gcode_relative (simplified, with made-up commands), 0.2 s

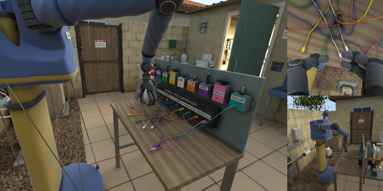R 613 -197 153, 1 -7 -100, 33 -94 7, 31, tips 0 -27 159, 15 26 160, -15 26 160. Base. Camera 278 -1074 550, 31 89 -33, 94 -33 2

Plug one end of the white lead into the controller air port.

G91 G1 X-14.4 Y-22.7 Z-41.4 A-0.4 B-0.2 C15.5 S30.6
